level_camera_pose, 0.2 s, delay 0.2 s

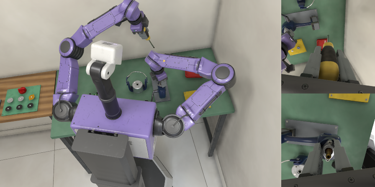R 13 1129 858, 16 98 7, 40 0 -92, 26. L -63 883 983, 25 94 24, 17 -29 94, 30. Base. Camera 1281, -8 82 57, 100 9 0
R503782464516598507540500408026 L484721496525594524517471594030 B500500500

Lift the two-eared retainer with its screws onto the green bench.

R503780465516598507539500408017 L484721496525594524517471594000
